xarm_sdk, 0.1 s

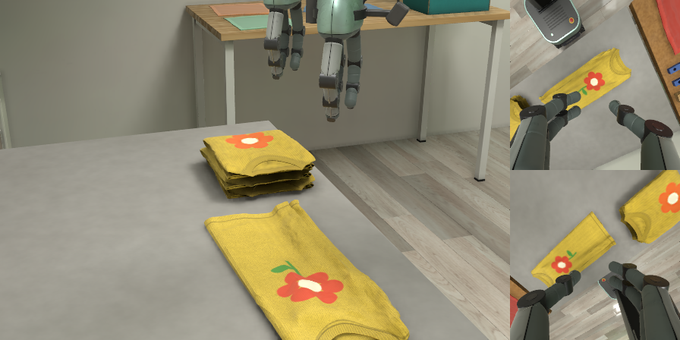R 646 -128 1099, 0 1 -100, -56 -83 -1, 40, tips 0 -29 145, 12 28 147, -12 28 147. L 637 84 1099, 0 1 -100, 56 83 0, 40, tips 0 29 145, 12 -28 147, -12 -28 146. Base. Camera 974 919 1379, -24 -89 -39, -96 26 -1
right.set_servo_cartesian([645.5, -128.0, 1099.3, -179.6, 0.4, -34.0])
right.set_gripper_position(269)
right.move_thumb(0.0, -29.2, 145.5)
right.move_index(11.5, 27.6, 146.9)
right.move_middle(-11.5, 28.0, 146.8)
left.set_servo_cartesian([637.5, 83.8, 1099.3, 179.8, -0.4, 146.2])
left.set_gripper_position(269)
left.move_thumb(0.0, 29.0, 145.4)
left.move_index(11.5, -28.1, 146.5)
left.move_middle(-11.5, -27.9, 146.5)
base.move(0.0, 0.0, 0.0)

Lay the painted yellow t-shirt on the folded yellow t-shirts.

right.set_servo_cartesian([645.6, -127.5, 1099.4, -179.6, 0.4, -33.9])
right.set_gripper_position(268)
right.move_thumb(0.0, -29.4, 145.4)
right.move_index(11.5, 27.2, 146.9)
right.move_middle(-11.5, 28.1, 146.7)
left.set_servo_cartesian([637.0, 83.9, 1099.1, 179.8, -0.4, 146.3])
left.move_thumb(0.0, 28.9, 145.3)
left.move_index(11.5, -27.7, 146.5)
left.move_middle(-11.5, -28.1, 146.5)
base.move(0.3, -2.9, 0.4)
